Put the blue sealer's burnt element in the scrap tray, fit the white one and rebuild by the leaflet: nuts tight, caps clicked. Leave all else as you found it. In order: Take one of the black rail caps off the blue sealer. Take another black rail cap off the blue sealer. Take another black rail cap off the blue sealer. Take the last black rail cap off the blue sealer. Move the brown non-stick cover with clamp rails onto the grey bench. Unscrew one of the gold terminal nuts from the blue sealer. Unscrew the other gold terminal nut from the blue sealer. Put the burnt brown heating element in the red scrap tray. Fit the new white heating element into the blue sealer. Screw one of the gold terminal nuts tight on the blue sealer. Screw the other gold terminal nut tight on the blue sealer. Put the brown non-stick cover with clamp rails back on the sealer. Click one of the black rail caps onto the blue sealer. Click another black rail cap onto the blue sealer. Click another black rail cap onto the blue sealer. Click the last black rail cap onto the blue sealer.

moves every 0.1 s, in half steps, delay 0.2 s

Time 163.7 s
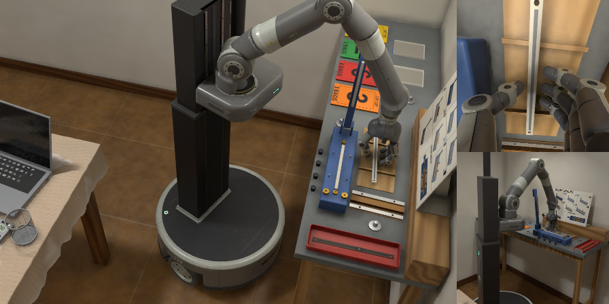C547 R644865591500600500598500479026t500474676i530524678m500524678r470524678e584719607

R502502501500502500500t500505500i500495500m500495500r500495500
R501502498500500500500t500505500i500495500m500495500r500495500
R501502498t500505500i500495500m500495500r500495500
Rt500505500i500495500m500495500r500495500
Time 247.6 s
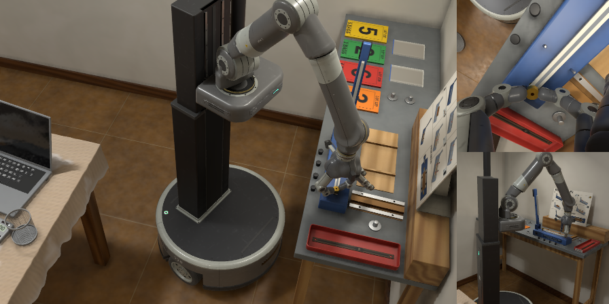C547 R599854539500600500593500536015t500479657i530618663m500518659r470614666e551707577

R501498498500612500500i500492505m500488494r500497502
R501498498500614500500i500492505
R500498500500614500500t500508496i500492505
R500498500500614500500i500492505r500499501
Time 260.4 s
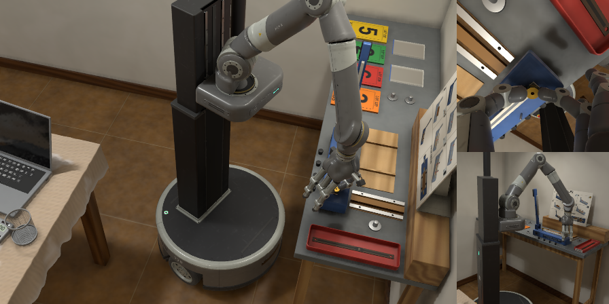C547 R598854539500600500409500458016t500479658i530596676m500518660r470596676e574711599

R500500500500388500500m500502500
R500500500500384500500
R500500500502386501500
R502498501502386501500i500502499r500502499
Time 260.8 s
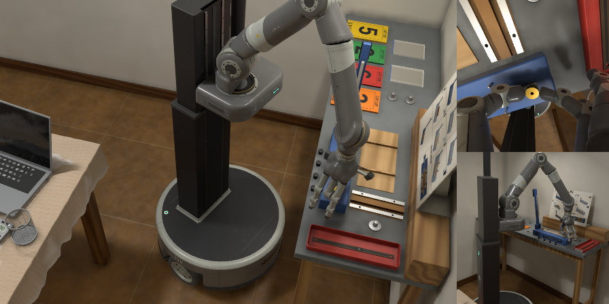C547 R598854538500600499448499415021t500476658i530597675m500520660r470598675e569709595

R501498498500386500500i500514492r500513493
R500500500500386500500i500519489r500516491
R499500502502386501500t500501500i500514492r500514491
R500500500502388501500i500510493r500511492
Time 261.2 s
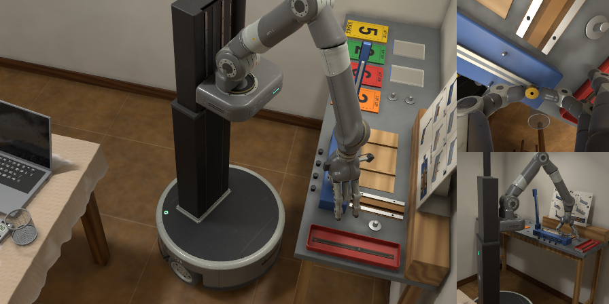C547 R599854538500600499533499406022t500475658i530602673m500521660r470602673e562707588

R500500500500388500500i500507494m500501500r500510493
R502500501500386500500i500506495r500507494
R500500500502386501500i500505496r500504496
R500500500502396501500t500504500i500504496m500496500r500504497
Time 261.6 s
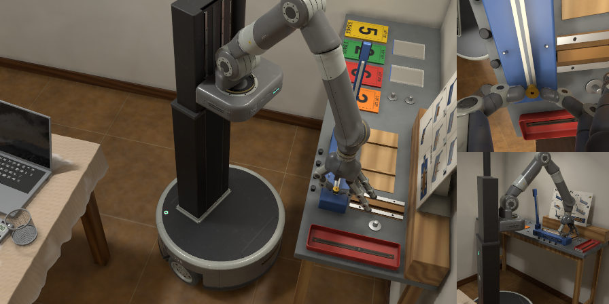C547 R599854539500600499594500466022t500476658i530619662m500521660r470619662e556707582

R500500500500438500500t500500501i500502498m500495500
Rt500499500m500495500
Rt500501499m500498499r500499501
R499500502500510500500t500505497i500500499m500494496r500496503
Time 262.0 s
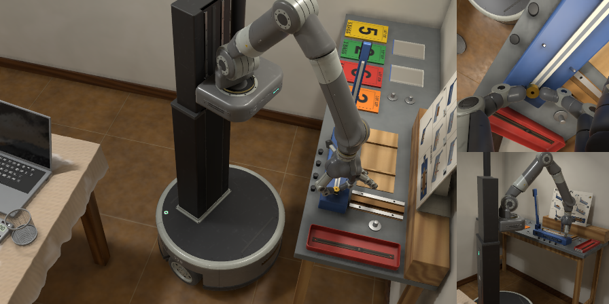C547 R599854539500600499593500536019t500477658i530622660m500520660r470625657e551707577

R498500499500544500500t500508496i500496503m500490494r500493506
R500500500500578500500t500508496i500493505m500488493r500493506
R500500500500594500500t500508497i500494504m500487494r500492506
R500498500501596498500i500497502r500492506
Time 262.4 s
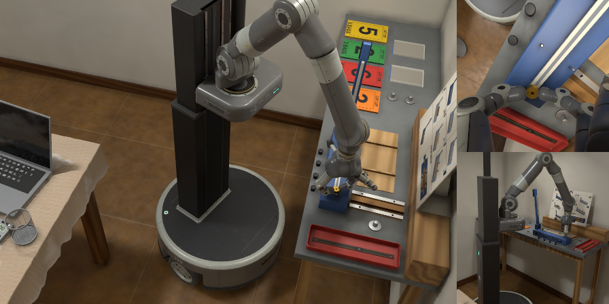C547 R599854539500600499597500523016t500478657i530617663m500518660r470621660e552707578

R500498500501596498500i500499500r500492506
R500500500500596500500m500488494r500492505
R500500500500596500500r500492505
R500500500498590499500i500504497r500493504
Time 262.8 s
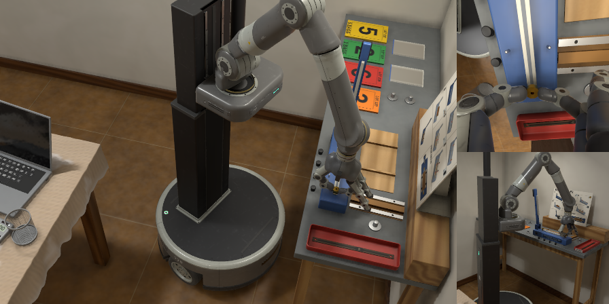C547 R598854539500600500588500452015t500479657i530606672m500518660r470612667e557707582

R500500500500556500500r500493504
hold
Rr500495502
hold
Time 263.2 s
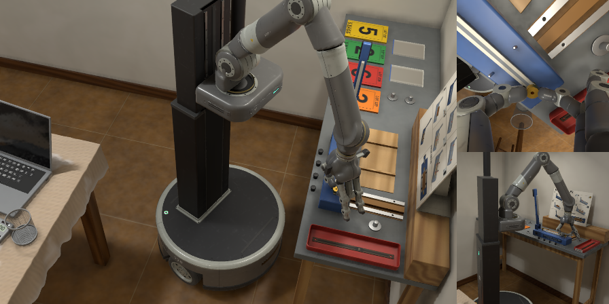C547 R598854539500600500544500410015t500479657i530602674m500518660r470603673e561707586

R500500500497504501500t500508496m500487493r500497501
R500500500499524502500m500486492r500497501
R500498500500544500500t500509496
R501500498500552500500r500498501
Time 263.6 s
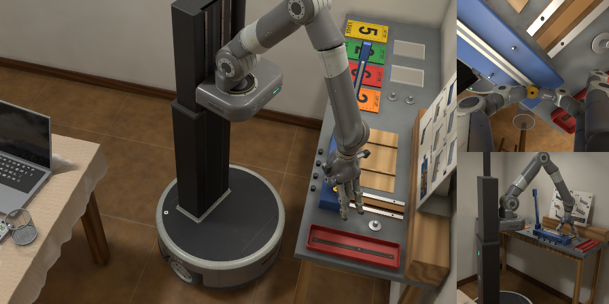C547 R598854539500600500542500409015t500479657i530602674m500518660r470597675e561707587

R503500499500550500500
R504500501500532500500
hold
hold
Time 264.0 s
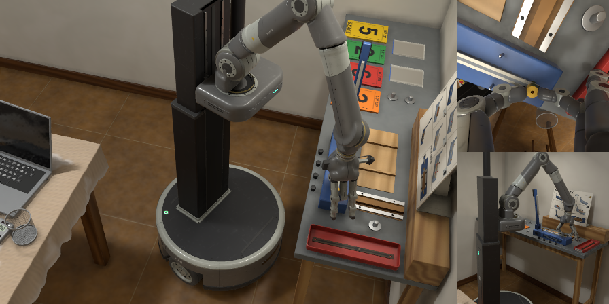C547 R598854539500600500508500400014t500480657i530602674m500517659r470595676e564707589

Rt500506497i500505497m500490495
R501502498500498500500t500502499i500502499m500496498
Rt500499500i500501500m500501500
Rt500498500m500502500
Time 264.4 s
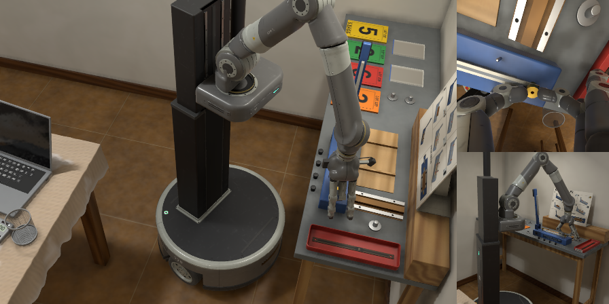C547 R598854539500600500503500400014t500480657i530602674m500517659r470595676e564707590

R500502500t500497500i500499500m500503500
Rt500497500i500498501m500503500
Rt500497500i500504498m500503500r500506497
hold
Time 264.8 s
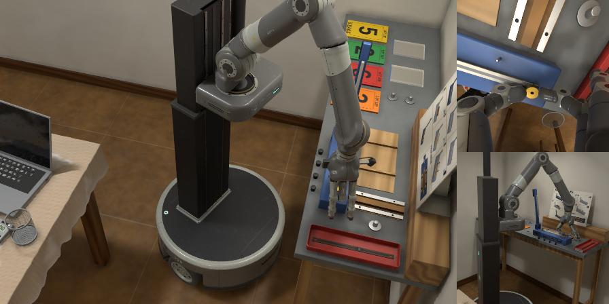C547 R598854539500600500503500400018t500478657i530602674m500519659r470595676e564708589

Rt500505501i500522483m500496501r500529481
R500500500500502500500m500496501
Rm500496501
Rt500499500m500498500
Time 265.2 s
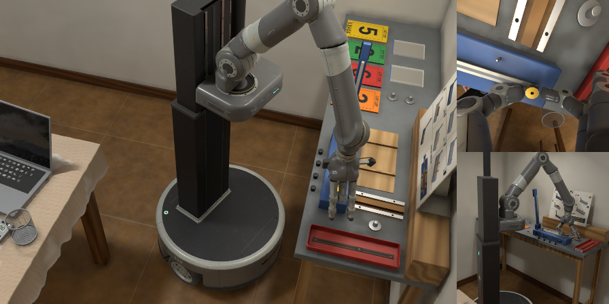C547 R598854539500600500503500400022t500476657i530610669m500521660r470606671e564708589

Rt500502498i500500501m500493496r500499501
Rt500507496i500495504m500487493r500493506
R500500500500504500500t500511494i500493506m500483490
R500498500500518500500t500510495i500492506m500485492r500492506
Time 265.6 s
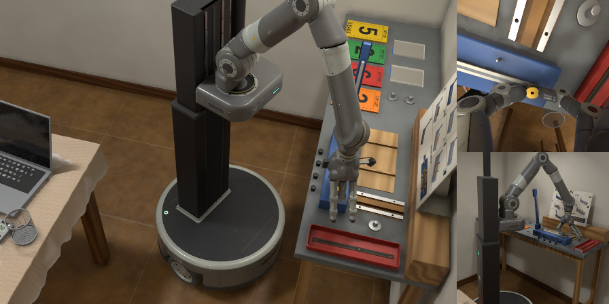C547 R598854539500600500503500400017t500478658i530624657m500518660r470624658e564708590

R500500500500532500500t500510496i500492506m500484492r500492506
R500500500498538499500t500510496i500492506r500492506
R500500500498540499500i500492505r500492505
R498500499500538500500i500492505r500492505
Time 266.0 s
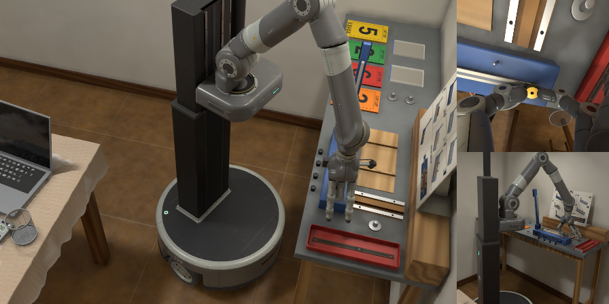C547 R598854539500600500489500401014t500480657i530615664m500517659r470614665e565708590

R498502499500534500500t500510495i500492505r500492505
R500502500499522502500i500492505r500492504
Ri500492504
Ri500493503r500496502
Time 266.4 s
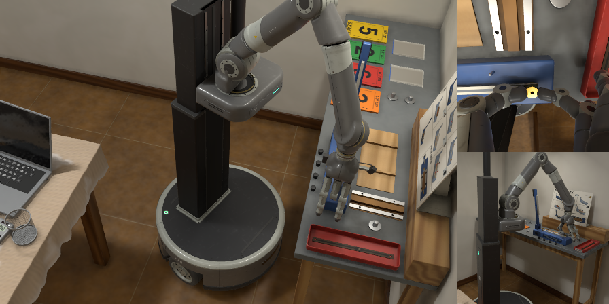C547 R598854539500600500462500407014t500480657i530605671m500517660r470605672e567708593

Ri500495502r500495502
Rt500508496m500487493r500497501
Rt500503499i500501500m500495498r500500499
R500502500500498500500t500499500i500503499m500501500r500503499
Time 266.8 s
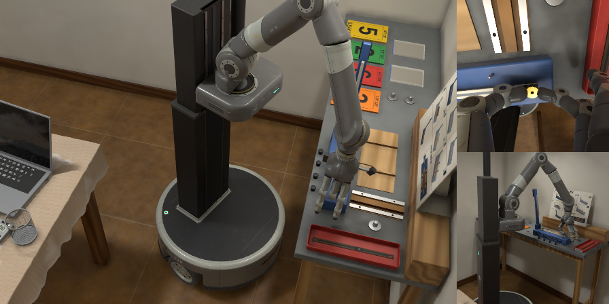C547 R598854539500600499459499409014t500480657i530597675m500517660r470598675e567708593

Rt500498500m500502500r500503499
R500502500500490500500t500496500m500503500
R500502500500456500500t500497500
R500502500500426500500t500503500i500526483m500497499r500526483
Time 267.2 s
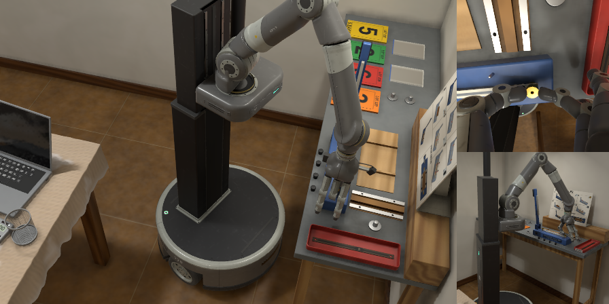C547 R598854539500600499460499408017t500478657i530598675m500519660r470599674e567708593

R501500498500444500500t500508498i500521487m500490496r500521487
R500498500502480501500t500511496i500508495m500484492r500508495
Rt500511495i500494504m500484492r500494504
R500500500500502500500t500511495i500492506r500492506
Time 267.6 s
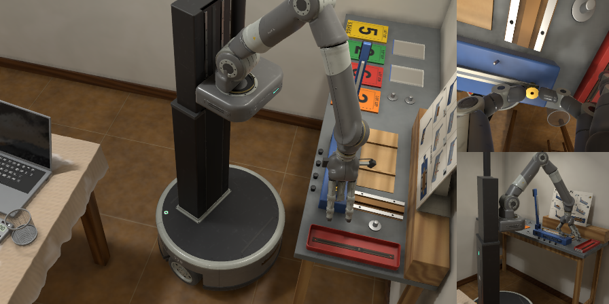C547 R598854538500600499497499400017t500478658i530617663m500518660r470617663e564708590

Ri500492505m500484492r500492505
Ri500492505r500492505
R498500499500514500500i500493504r500493505
R498500499500532500500i500493504r500492504
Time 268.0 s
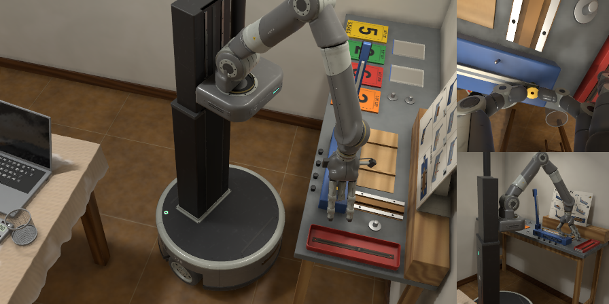C547 R598854539500600500498500400014t500480658i530610668m500518659r470610668e565708590

R500500500500540500500i500494503r500496502
R500500500500540500500i500495503r500500499
R498502499500538500500i500496502r500497501
R498502499500536500500
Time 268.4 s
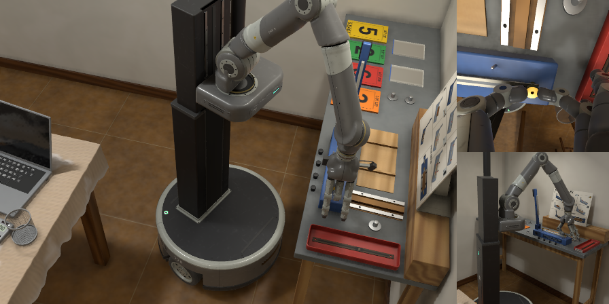C547 R598854539500600500478500402013t500480657i530601674m500517659r470600674e566708592

R500504500500522500500r500494503
hold
Ri500498500r500497501
hold
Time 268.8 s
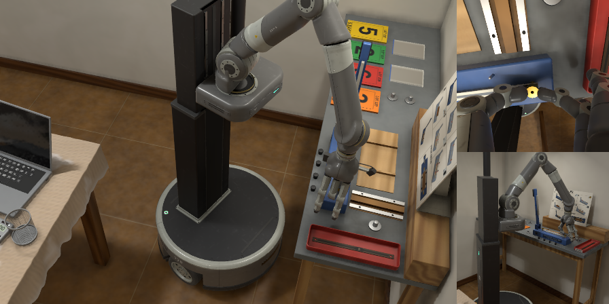C547 R598854539500600500456500410014t500480657i530597676m500517659r470598675e568708594

Rt500507496i500499500m500488494
Rt500503499i500501500m500496498r500501500
R498504499500500500500t500499500i500502500m500501500
R500504500500498500500t500498500m500502500
R500504500500490500500t500496500m500503500
R500502500500452500500
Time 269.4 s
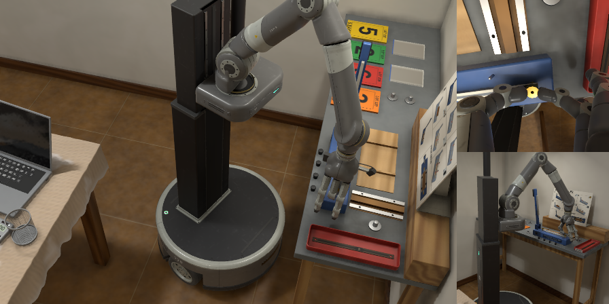C547 R598854539500600500456500410015t500479657i530597676m500518659r470596676e567708594

R500500500500418500500t500503500i500527482m500498500r500529481
R499500497500438500500t500508498i500522486m500491497r500524485
R500500500500476500500t500511496i500509494m500485493r500510494
R500500500t500512495i500497502m500484492r500495504
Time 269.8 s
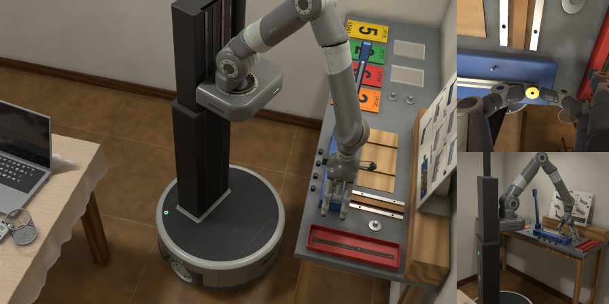C547 R598854539500600499488499401020t500477657i530604672m500520660r470603673e565708591

R500500500500502500500i500496503r500492506
Ri500499501r500494504
R501502498500502500500i500499500
R499502497500516500500r500496503
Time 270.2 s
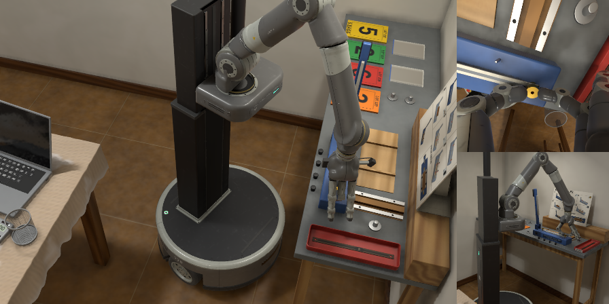C547 R598854539500600499499499400015t500479658i530610669m500518659r470612667e564707590

R498500499500532500500r500494503
R500502500500540500500i500503498r500496502
R498502499500542500500
R498502499500540500500i500504497r500496502
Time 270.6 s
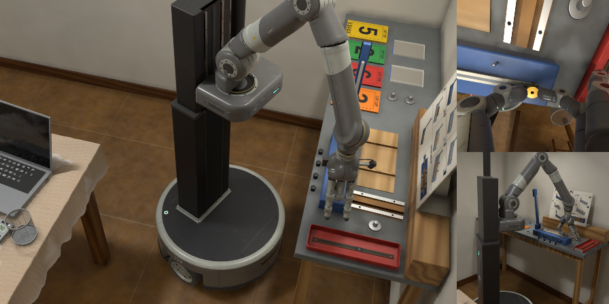C547 R598854539500600499486499401014t500480658i530604673m500517659r470606671e565708591

R498502499500534500500
R500504500500520500500r500495503
R500504500500508500500r500496502
hold
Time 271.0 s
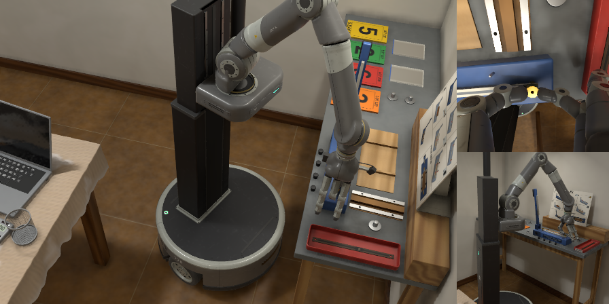C547 R598854539500600499458499409013t500480658i530603674m500517659r470601674e567708593

hold
Rt500505497i500503498m500492496r500501500
R500504500502500501500t500499500i500501500m500499500
Rt500498500m500501500
R500504500500502500500t500497500m500503500
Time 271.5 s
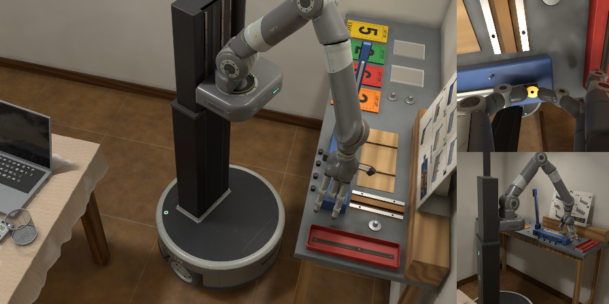C547 R598854539500600499456499410014t500480658i530601674m500517659r470598675e567708594

Rt500496500m500504500
Rm500504500r500502499
Rt500497500i500504498r500505497
R500500500i500511493r500511493
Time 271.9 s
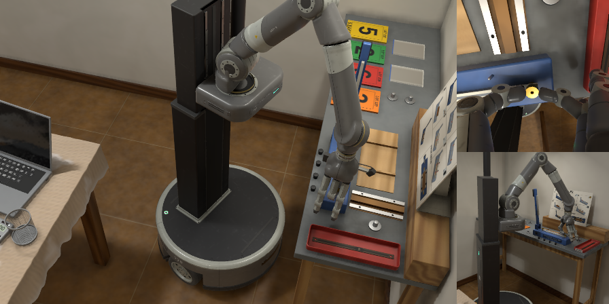C547 R598854539500600500455500411020t500477657i530602674m500520659r470599675e568708593

R500498500t500500501i500515490m500500501r500513492
R500486500500496500500i500510493m500500501r500514490
R502474501500490500500t500501500i500506495r500512491
R509474501498470499500i500505496r500509492
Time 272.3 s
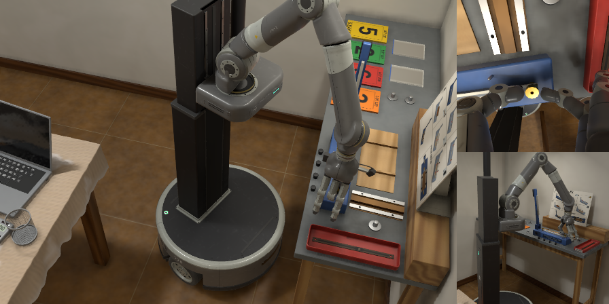C547 R598854538500600500455500411025t500474658i530611668m500522659r470609669e568708593

R517482499498446499500i500507494r500510491
R525488497498428499500i500508493r500509492
R528492497499416497500r500506494
R527494499499410497500i500505496r500503497
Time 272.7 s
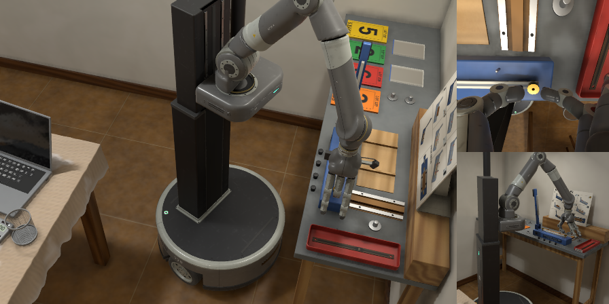C547 R600849539501600499477499403024t500475658i530620661m500522660r470618663e564706594

R524496499499410497500r500505496
R524498499501410496500i500502498r500503497
R523498498501410496500
R521500497502410497500r500505496
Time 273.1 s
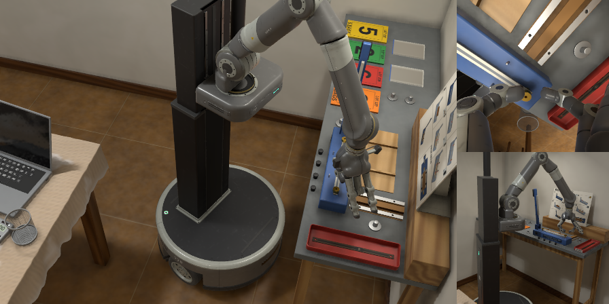C547 R606848538503600499543498410024t500475658i530624658m500522660r470620661e560706589

R523500498502410497500r500505496
R523500498504410498500
R523498498504410498500
R523500498504410498500
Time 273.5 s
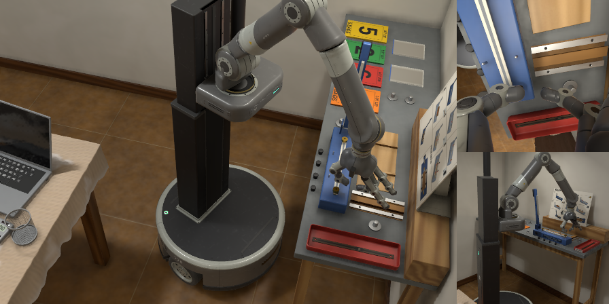C547 R611848538505600503591497459024t500475658i530624657m500522660r470622659e557707582

R524500499504410498500e504520472
R524500499506412499500
R527500499504412501500
R528502497504412501500
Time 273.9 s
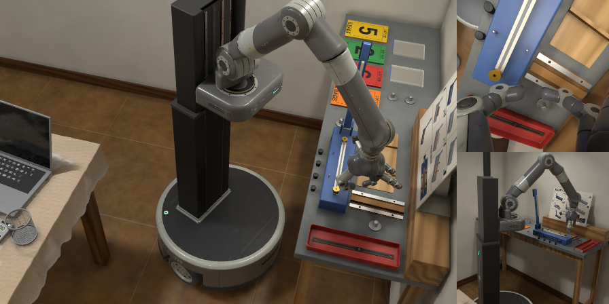C547 R617847538502600509596496528024t500475658i530624657m500522660r470624657e557711575

R533504500503412502500
R543510500503422502500
R556518498502436501500
R560544499500462500500
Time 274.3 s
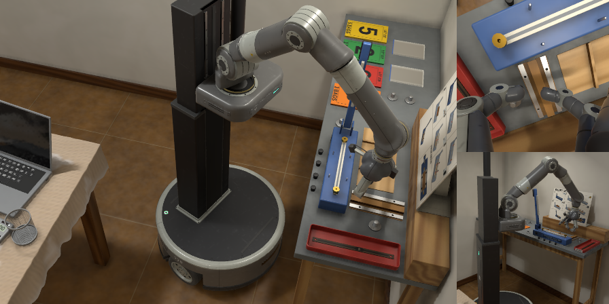C547 R623848538494599511557494582024t500475658i530624657m500522660r470625657e560717568

R558568499
R536570500
R513554499
R501526498
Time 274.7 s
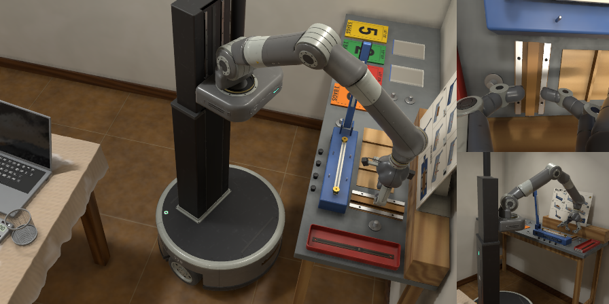C547 R635857537490599510528493596024t500475658i530624657m500522660r470625657e570730564

R500508500
hold
hold
R497508501
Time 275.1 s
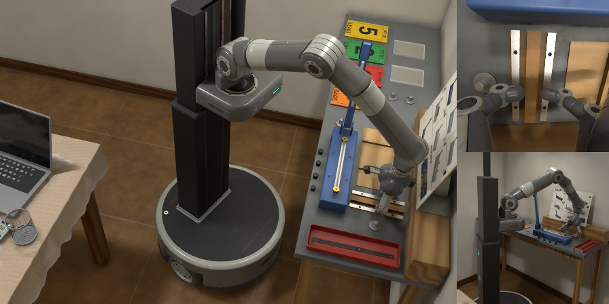C547 R637864537490599509529494596024t500475658i530624657m500522660r470625657e573735563

R497518501
R500524500502500501500
R501520498t500504500m500496500
R500512500t500505500m500495500
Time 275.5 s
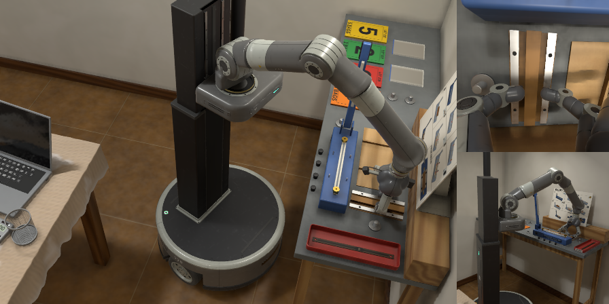C547 R637866537490599509529494595024t500475658i530624657m500522660r470625657e573736562

Rm500495500
Rt500500501m500495500
R500500500500502500500t500499500m500499500
Rt500501499i500497502m500497498r500498501
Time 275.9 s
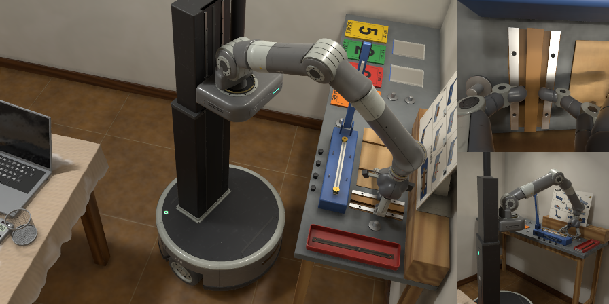C547 R637869537490599510529493595016t500479658i530624657m500518660r470625657e574738561

Rt500502498i500493506m500496497r500495505
Rt500503499i500492506m500495498r500493506
R500500500500498500500t500503499i500492506r500492506
Rt500504499i500492506m500494498r500492506
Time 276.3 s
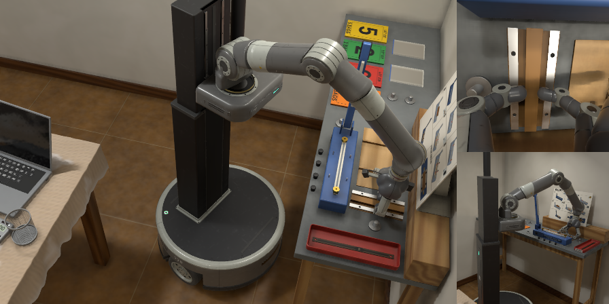C547 R637869537490599510530493595015t500478658i530621660m500517660r470622659e574738561

Ri500492505r500492506
Ri500492505r500492505
Ri500492505m500494497r500492505
R500500500i500492505r500492505
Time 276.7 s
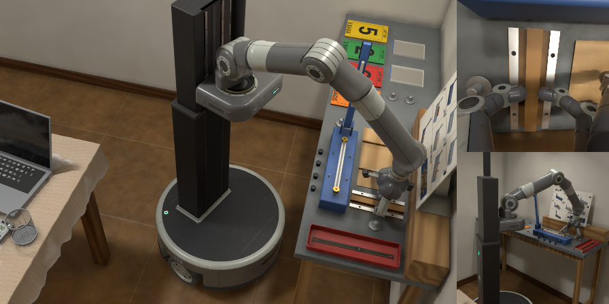C547 R637869537490599510529493595015t500479658i530611667m500517660r470613667e574738561

Ri500492505r500492505
R500498500i500492504r500492504
R498496499i500494503r500494503
R498494499
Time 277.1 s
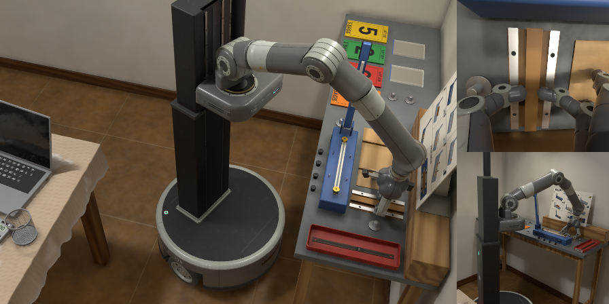C547 R637869537490599510529493595015t500479658i530602673m500517660r470605671e574738561

R500488500i500497501r500494503
R500478500
R500458500
R499440502500504500500r500497501
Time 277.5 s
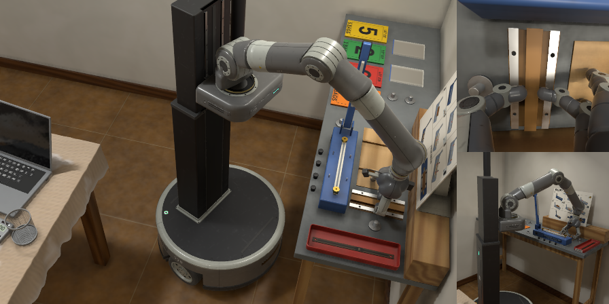C547 R637867537490599510529493595015t500479658i530595676m500517660r470599674e573737562

R494426506500516500500
R487424513500530500500
R476436522500544500500
R466456530499556502500
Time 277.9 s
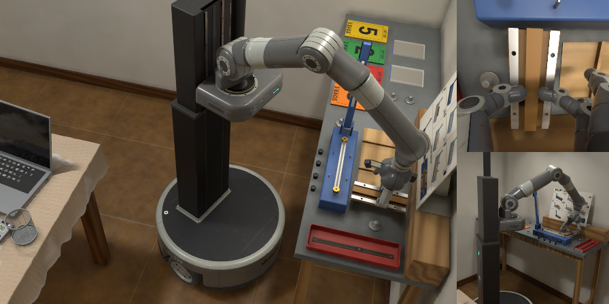C547 R636855538491599510534493594015t500479658i530594676m500517660r470595676e570729565

R460474536501562503500
R459486540502564501500
R459494538502564501500
R459498538502564501500
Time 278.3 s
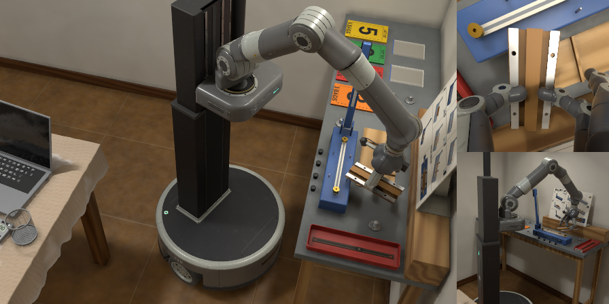C547 R630845544495599512568494573015t500479658i530594676m500517660r470594676e563717572

R460500539500564500500
R459498540500564500500
R456498543502562501500
R453500543502560501500
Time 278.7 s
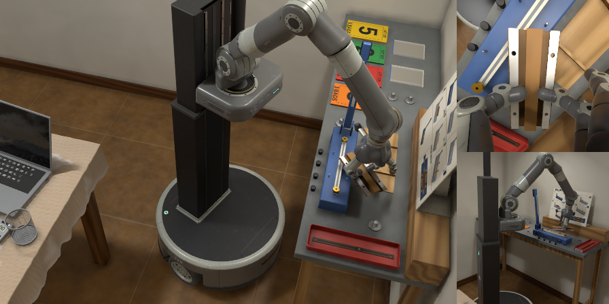C547 R621845553502599513595494531015t500479658i530594676m500517660r470594676e557708579

R452504545500554500500
R453506546500544500500
R467516533502524501500
R483524515502506501500
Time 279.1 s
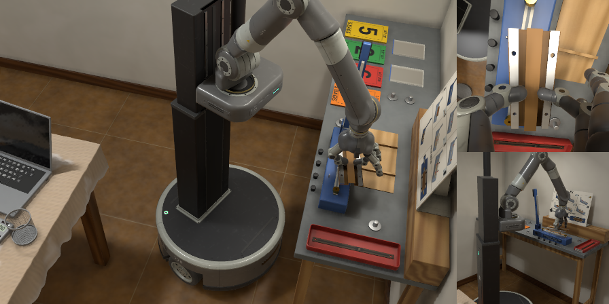C547 R611845562508599511599494485015t500479658i530594676m500517660r470594676e551701588

R495518504
hold
hold
hold
